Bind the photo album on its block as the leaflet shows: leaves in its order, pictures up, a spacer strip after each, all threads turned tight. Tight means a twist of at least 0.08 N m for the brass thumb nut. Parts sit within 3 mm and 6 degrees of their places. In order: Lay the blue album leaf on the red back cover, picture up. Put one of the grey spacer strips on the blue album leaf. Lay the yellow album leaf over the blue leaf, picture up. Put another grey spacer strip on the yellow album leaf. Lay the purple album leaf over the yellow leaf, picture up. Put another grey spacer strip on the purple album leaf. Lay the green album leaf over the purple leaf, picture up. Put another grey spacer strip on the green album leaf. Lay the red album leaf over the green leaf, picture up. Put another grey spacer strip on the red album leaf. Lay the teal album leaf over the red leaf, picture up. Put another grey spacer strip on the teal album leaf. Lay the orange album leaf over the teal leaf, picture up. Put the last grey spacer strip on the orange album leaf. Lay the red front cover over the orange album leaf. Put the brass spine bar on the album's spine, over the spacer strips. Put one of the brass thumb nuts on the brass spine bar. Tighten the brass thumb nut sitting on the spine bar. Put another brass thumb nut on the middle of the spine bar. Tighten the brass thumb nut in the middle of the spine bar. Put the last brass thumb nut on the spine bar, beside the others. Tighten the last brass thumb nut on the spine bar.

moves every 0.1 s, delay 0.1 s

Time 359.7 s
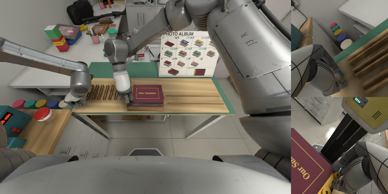C555 R477608324500600500520500402015t516534635i526565636m507566636r489543571e539516331 L403630326500600500600500500000t517459633i518438634m507453579r489456569e373521304 E500555

R501500499500522500500t501506500i500498500m500494500
R501500500500536500500t500502499i500499499m500494499
R502500500500549501500t500504499i499495499m500498499
R502500499500557501500t501510496i499492497m500496497r500500499e549488498
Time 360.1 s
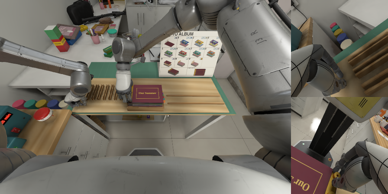C555 R477608324501600500483500401010t516536635i526564636m507561636r489543571e547515332 L403630326500600500600500500000t517459633i518438634m507453579r489456569e373521304 E500555

R502499499500562501500t502517494i498489497m499494496r500500497
R501499499500563501500t502519493m499492496
R502499499500563501500t502519494r500500497
R501498498500562501500t502518494m500494497r500500497
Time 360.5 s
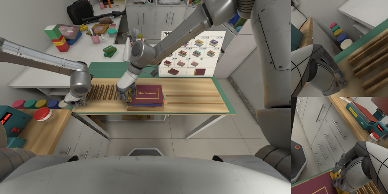C555 R477608324501600500414501449007t516537634i526561636m506560635r489543568e564508330 L403630326500600500600500500000t517459633i518438634m507453579r489456569e372521304 E500555

R500498498501563501500t502518494r500500497
R500499497501563501500t502518494r500500497
R500499497501563501500t502518494r500501497
R500499498501562500500t502518494r500501497e450478488
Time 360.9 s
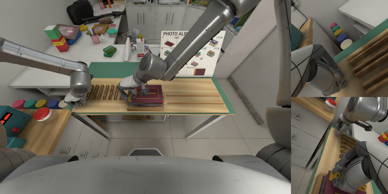C555 R478608324500600499406500535007t516537634i526561636m506560635r489543565e565497325 L403630326500600500600500500000t517459633i518438634m507453579r489456569e372521304 E500555

R499499498501563499500t501518494r500501497
R499498498502563499500t501518494r500501498
R499499498502563499500t501518494e435492483
R499499498502558499500t501519493r500502499
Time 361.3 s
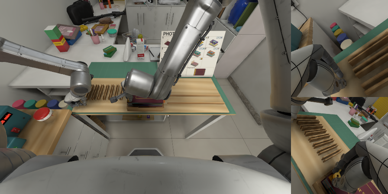C555 R478608324499600499468501595007t516537634i526561636m506560635r489545561e543490319 L403630326500600500600500500000t517459633i518438634m507453579r489456569e373521304 E500555

R499498498501538498500t501519493
R499499498t501518493
Rt501517494i497490496m500493497
Rt501517494
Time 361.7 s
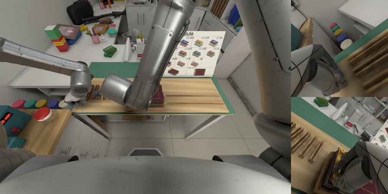C555 R478608323500600500512500599007t516538634i526561636m506561635r489547560e528489315 L403630327500600500600500500000t517459633i518438634m507453579r489456569e373521304 E500555

Rt501513496i498492497m500494498
R499499499500499500500t500504499i500497499m500498499
R500499499500498500500t500499500i501500500m499500500
R500499499500495500500i500501500m500501500
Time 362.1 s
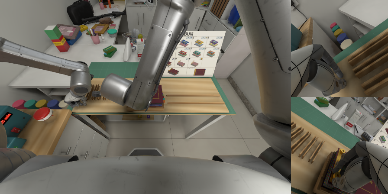C555 R478608323500600500511500599009t516537634i526562636m507561635r489547560e527489314 L403630327500600500600500500000t517459633i518438634m507453579r489456569e373521304 E500555

R500499499500490500500
R500499499500478500500t500500499i500501500m500501500
R500499500500465501500t500497500i500503500m500503500e536506515
R500499500500451501500t499494500i500507499m500506499r500499503
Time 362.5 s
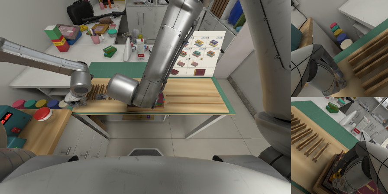C555 R478608323501600500489500599012t516536634i527564636m506563636r489547560e532489316 L403630327500600500600500500000t517459633i518438634m507453579r489456569e373521304 E500555

R501500499499443501500t499494500i499506499m501507499r500498506e566515520
R502500500499439501500t500497500i499503499m500504499r500497507
R503500500499437501500t500501500m500501500r500498507
R503499501500437501500i500499500r500499505
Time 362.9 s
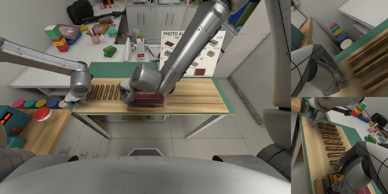C555 R477608323501600500421500561023t515530634i526569635m507570635r489544567e554494323 L403630327500600500600500500000t517459633i518438634m507453579r489456569e372521304 E500555

R502499501499437501500
R501499501499438500500t500501500
R501500501499438500500r500500501e498525513
R500500501498437500500
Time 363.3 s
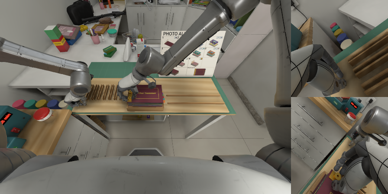C555 R478608323500600502403501477021t516532634i526569635m506569635r489543571e567500326 L403630326500600500600500500000t517459633i518438634m507453579r489456569e372521304 E500555

R501500502498437499500
R499499501498438499500
R498499499499438499500
R498499499499438499500e443514501
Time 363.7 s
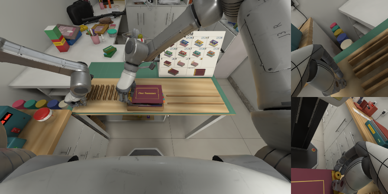C555 R478608324499600501457500410021t516532634i526569635m506569635r489543571e558510331 L403630326500600500600500500000t517459633i518438634m507453579r489456569e372521304 E500555

R498499499500442499500
R498499499500462499500
hold
R501499499500497499500
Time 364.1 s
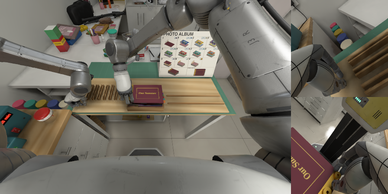C555 R478608324499600500522500402021t516532634i526569635m506569635r489543571e540514331 L403630326500600500600500500000t517459633i518438634m507453579r489456569e373521304 E500555

hold
R500499499500500499500
hold
hold
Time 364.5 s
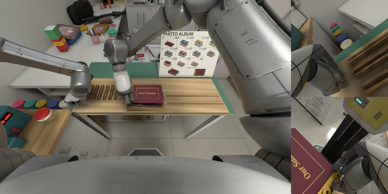C555 R478608324500600500523500403021t516532634i526569635m506569635r489543571e538514331 L403630326500600500600500500000t517459633i518438634m507453579r489456569e373521304 E500555

R500500499500501500500t500501500i500499500m500499500
R500500499500503500500t501504500i500496500m500496500
R501499499500505500500
R501499500500509500500t501504500i500496500m500496500
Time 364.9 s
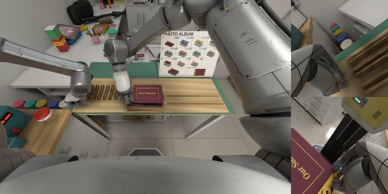C555 R477608324500600500520500402016t516534634i526567635m506567635r489543571e538514331 L403630326500600500600500500000t517459633i518438634m507453579r489456569e373521304 E500555

R501499500500521501500t501504500i500495500m500496500
R501500499500535501500i499500500m500496500
R502499499500549501500t500499500i499501500m500496500e542493502
R501499499500558501500t500501500i499498500m501500500
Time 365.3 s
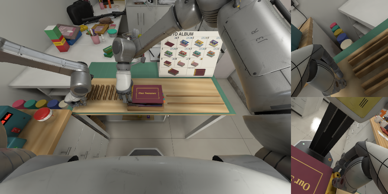C555 R478608324500600500484500401011t516537634i526564636m506563635r489543571e546514332 L403630326500600500600500500000t517459633i518438634m507453579r489456569e373521304 E500555

R502499499500562501500t501508498i499493499m500499499r500500499
R502499499500563501500t502515495i499490497m500495497r500500497
R502499499500563501500t502519493i499491496m499493496
R501499498500563501500t502518494r500500497
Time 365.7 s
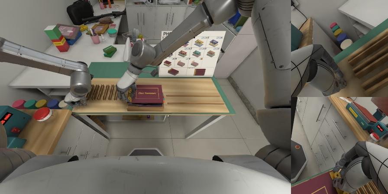C555 R478608324501600500414501449010t516537634i526563636m507562635r489543570e563507329 L403630326500600500600500500000t517459633i518438634m507453579r489456569e372521304 E500555

R500498497500563501500t502518494i498490497m500494498r500500497
R500498497501562501500t502518494m500496499r500500497
R500498497501562501500t502518494i498491497r500500497
R499499497501563500500t502519494r500500497
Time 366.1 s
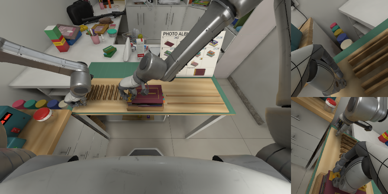C555 R478608323500600499406501535008t516537634i526562636m507561634r489543566e565498325 L403630326500600500600500500000t517459633i518438634m507453579r489456569e372521304 E500555

R499499498501563499500t502519494r500501497e439483489
R499499498502562499500t502518494r500501497e428481482
R498499499502562499500t502518494e425483475
R499499499502558498500t501518494r500501498
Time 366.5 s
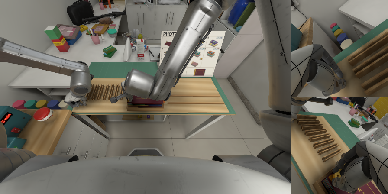C555 R478608323499600499468501595008t516538634i526562635m506561634r489544562e545491321 L403630327500600500600500500000t517459633i518438634m507453579r489456569e373521304 E500555

R499499498501538498500t501518494
R499499499501516499500t501518494r500501499
Rt501517494m500494497r499502499
Rt501517494
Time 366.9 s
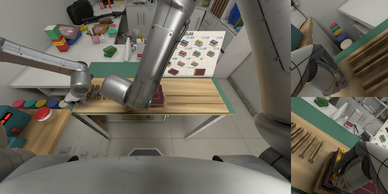C555 R478608323500600499513501599008t517538634i526562635m506562635r489545561e528488314 L403630327500600500600500500000t517459633i518438634m507453579r489456569e373521305 E500555

Rt501513496i498494498m500495498r500501500
R500499499500498500500t500504499i499498500m500499500r501499500
R500499500500497500500t500499500i500501500m500501500r501499501
R500499500500495500500
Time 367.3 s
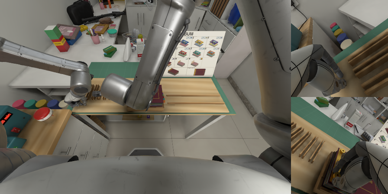C555 R478608323500600500511500599009t516537634i526563636m507562635r489546560e528488314 L403630327500600500600500500000t517459633i518438634m507453579r489456569e373521304 E500555

R499499499500491500500m500501500
R500499499500478500500t500500499i500501500m500502500e519502508
R500499500500464500500t500498500i500503500m500504500
R501500500500451501500t499496500i500505500m500505500e554511521
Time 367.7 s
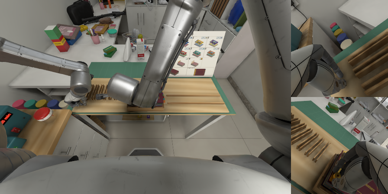C555 R478608323501600500489500599012t516536634i526564635m507564635r490546561e531489316 L403630327500600500600500500000t517459633i518438634m507453579r489456569e373521304 E500555

R501500499500443501500t499496500i500504500
R502500500500439501500i500502500m500501500e569519518
R503500500499437501500t500499500r500498503
R503500500499437501500t500501500r500499506
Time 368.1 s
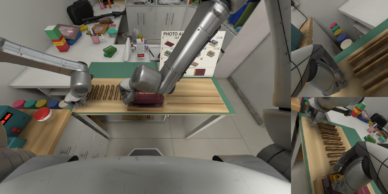C555 R477608323501600501421500561021t515531634i526568635m507568635r490546561e553493323 L403630326500600500600500500000t517459633i518438634m507453579r489456569e372521304 E500555

R502500501499437501500m500501500r500499506
R501500501499437500500r500499506
R501499501499437500500i499500500r500499505
R500499501498438500500e485527514
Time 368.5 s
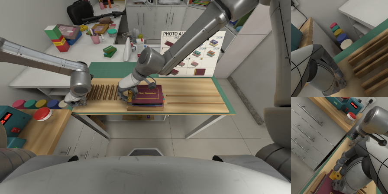C555 R478608323500600502403501476020t516532634i526568635m507569635r490544568e567501326 L403630326500600500600500500000t517459633i518438634m507453579r489456569e372521304 E500555

R500499501498438500500
R500500501499438499500
R499499500499438499500
R498499499499437499500
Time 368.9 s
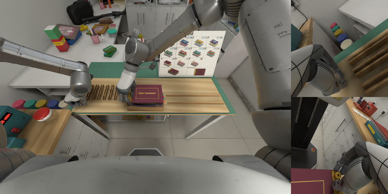C555 R478608324499600501457501410020t516533634i525568635m507569635r490544571e558510331 L403630326500600500600500500000t517459633i518438634m507453579r489456569e372521304 E500555

R498499499500441499500
R499499499500462498500
R499499499
hold
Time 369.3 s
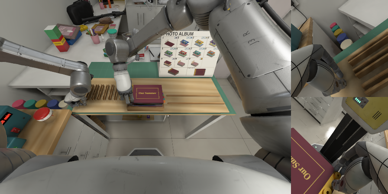C555 R478608324500600500522500403020t516533634i525568635m507569635r490544571e540515331 L403630326500600500600500500000t517459633i518438634m507453579r489456569e373521304 E500555

hold
R500499499500501500500t500502500i500498500m500499500
R500499498500502500500t501505500i500495500m500496500
R500500499500505500500i500495500e501499500
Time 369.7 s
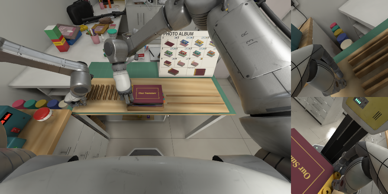C555 R478608324500600500522500402019t516533634i525568636m507569635r490544571e539515331 L403630326500600500600500500000t517459633i518438634m507453579r489456569e373521304 E500555

R501500499500509500500t501505500i500495500m500496500
R501499500500521500500t500499500i500499500m500496500
R501500499500535500500m500496501
R502500499500546501500m500496500
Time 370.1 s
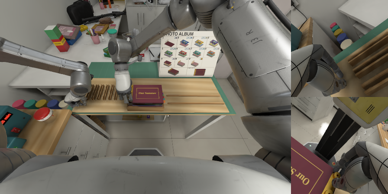C555 R478608324501600500500500400012t516536635i526564636m507564635r490544571e542514331 L403630326500600500600500500000t517459633i518438634m507453579r489456569e373521304 E500555

R502499499500551501500t501507499i499495499m500499499
R502499500500554501500t502517495i499491497m500495496r500500498e544487496
R501499500500555501500t503526491i498487495m499490494r500500497
R501499499500555501500t503526490i498487495m499488494
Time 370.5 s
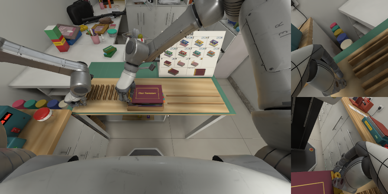C555 R478608324501600500434501425010t516537634i526563636m507563635r490544570e558510331 L403630326500600500600500500000t517459633i518438634m507453579r489456569e372521304 E500555

R501498498500554501500t502525490i497487495r500500497
R500498498501554501500t502525490m500491496r500500497
R500498498501555501500t502525490r500500497
R500498498501555501500t502525490r500500497
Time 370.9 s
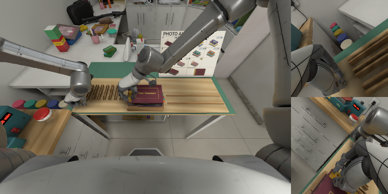C555 R478608323501600499400501492007t517538634i526562635m506561634r490544566e567502327 L403630326500600500600500500000t517459633i518438634m507453579r489456569e372521304 E500555

R500498498501554501500t502525490r500501497
R500499498501551500500t502525490r500501497e466484493
R499499498501548500500t502525490
R499499498501545499500t502524490m500491496r499501498e451485490
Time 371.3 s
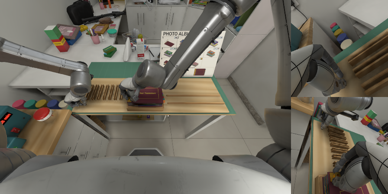C555 R478608323500600499421500562007t517538634i526562635m506561634r490545563e560495324 L403630326500600500600500500000t517459633i518438634m507453579r489456569e372521304 E500555

R499498498501543499500t502525490
R499498499501539499500t502524490i497487495r499501499e450488484
R499499499501536499500t502524490r500501499
R499498499501533499500t501524490
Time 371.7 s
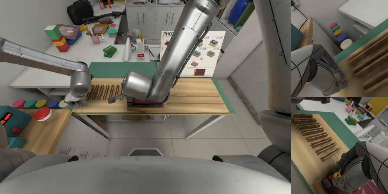C555 R478608323500600499469501595007t517539634i526562635m506561635r489546561e542490320 L403630326500600500600500500000t517459633i518438634m507453579r489456569e373521304 E500555

R499498499501529499500t501524490e466494485
R500499499501517499500t501524490
R500498499501507500500t501524491
Rt501520492i498488495m500492496
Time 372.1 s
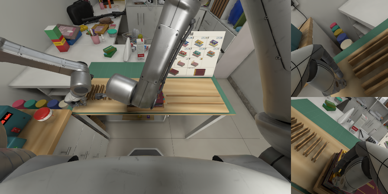C555 R478608323500600500501500600007t517539634i526562635m506562635r489546560e530488315 L403630327500600500600500500000t517459633i518438634m507453579r489456569e373521305 E500555

R500499499t500516494i498490496m500494497
R500499499500499500500t500514495i498492497m500495498
R500498499500497500500t500505498i499498499m500498499
R500498499500496500500t500499500i499500500m500499500
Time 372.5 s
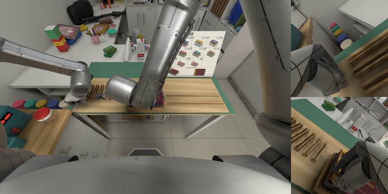C555 R478608323500600500501500600008t517538634i526562635m507562635r489546560e529488314 L403630327500600500600500500000t517459633i518438634m507453579r489456569e373521304 E500555

R500498499500495500500i500501500m500500499
R500498499500494500500m500501500
R500498499500494500500t500500499i500501500
R500498499500495500500t500498500i500502500m500503500
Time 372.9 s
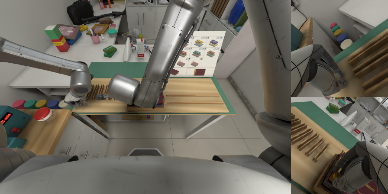C555 R478608323500600500493500600011t516537634i526565636m507564635r489546560e531488315 L403630326500600500600500500000t517459633i518438634m507453579r489456569e373521304 E500555

R500498499500497500500t499494500i499506500m500506500r500499503
Rm500506499r500498506
Rt499497501i500503500m500505500r500497507
R501500500t500499500m500501500r500498507
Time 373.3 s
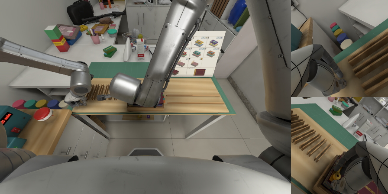C555 R478607323500600500490500599022t515531634i525570636m507570635r489545564e533488316 L403630327500600500600500500000t517459633i518438634m507453579r489456569e373521304 E500555

Rr500499505
hold
R501500500
Rr500500501
hold
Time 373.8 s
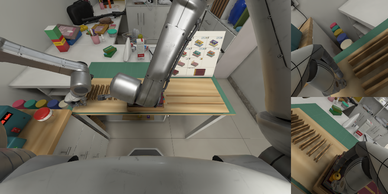C555 R478608323500600500490500599023t515531634i526570636m507570635r489543570e533488316 L403630327500600500600500500000t517459633i518438634m507453579r489456569e373521304 E500555

hold
R501500500500499500500i500498500
R501501500500497500500t500505499i499496499m500498499r500501499
R502501499500495500500t500501500i500499499m500499500r500501500e505501502
R501500499500491500500t500502500i500499500e509502504
R501499499500478500500t500505499i500498500m500498500r500500499
